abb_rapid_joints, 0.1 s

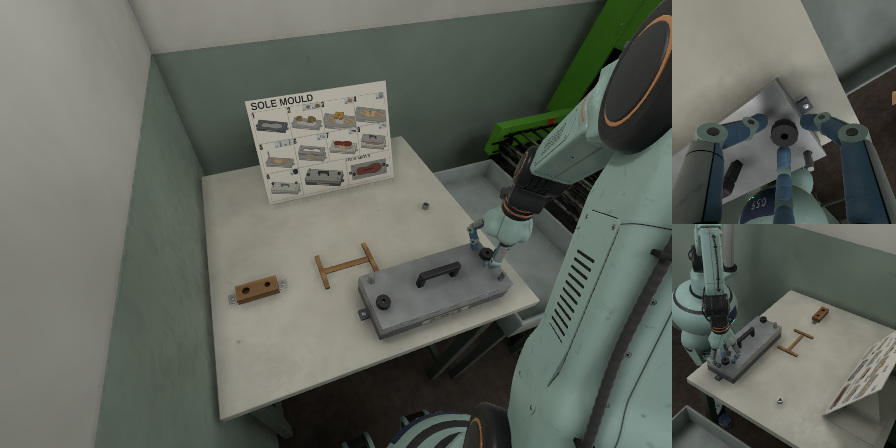R joints 41 22 116 9 37 107, 317 -288 936, 1 0 -100, -90 -43 -1, 43, tips 0 -30 147, 25 15 146, -25 15 146. Torso joints 279. Base. Head -19 50. Camera 46 185 1526, 61 -21 -76, -32 -95 0
MoveAbsJ [41.1,21.6,115.5,8.6,36.9,107.0], vmax, fine, tool0;
g_MoveTo 43.1;
Set_thumb [0.0,-29.9,146.8];
Set_index [25.5,15.0,146.4];
Set_middle [-25.4,14.5,146.4];
Set_torso [279.3];
Set_base [0.0,0.0,0.0];
Set_head [-18.6,49.8];

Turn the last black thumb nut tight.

MoveAbsJ [41.0,21.5,115.7,8.3,36.6,79.2], vmax, fine, tool0;
g_MoveTo 43.5;
Set_thumb [0.0,-29.8,146.9];
Set_index [25.4,14.9,146.1];
Set_middle [-25.5,14.3,146.2];
Set_base [0.0,-0.1,0.0];
